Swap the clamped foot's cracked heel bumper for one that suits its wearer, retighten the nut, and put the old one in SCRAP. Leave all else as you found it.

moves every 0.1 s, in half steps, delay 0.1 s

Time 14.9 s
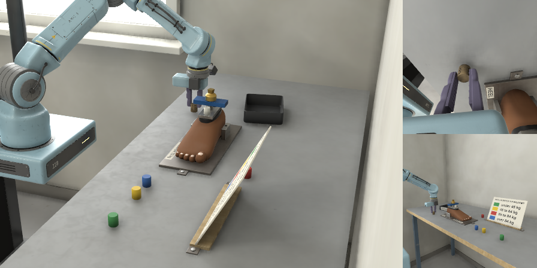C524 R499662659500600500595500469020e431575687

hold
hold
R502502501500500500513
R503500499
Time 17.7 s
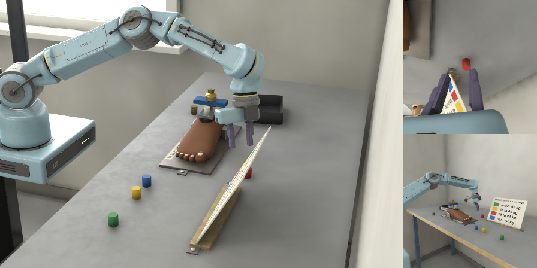C524 R531652563508597477595500532036e460591623

R507514477
hold
hold
hold
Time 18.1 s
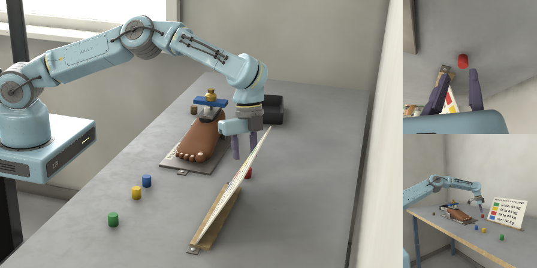C524 R532655559509597476594500535036e462596618

hold
R501518494498500499500
R502534487e509522500
R502538487
R503530490
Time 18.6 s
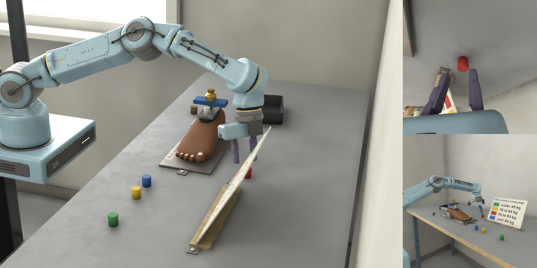C524 R532658557509597476594500535036e462598618

R502524492
R501518494500500500479
R496508498
R496502498
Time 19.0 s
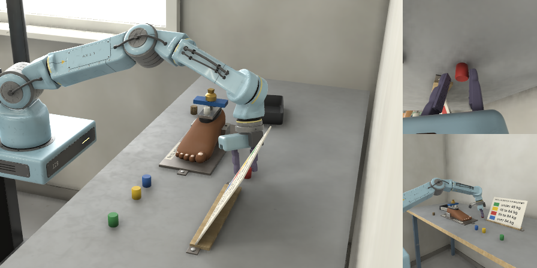C524 R533664556509597476594500535032e464601617

hold
hold
R500500500500500500492
hold
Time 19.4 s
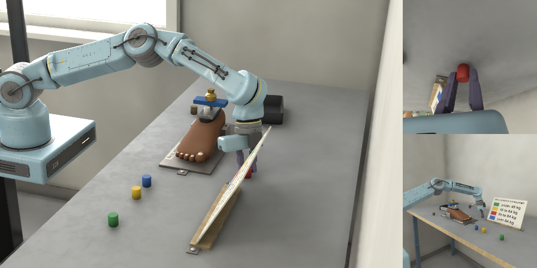C524 R532664556509597476594500535020e463601617

R497496501
R493474505500502500500
R487448516500504500500
R484434537500510500500
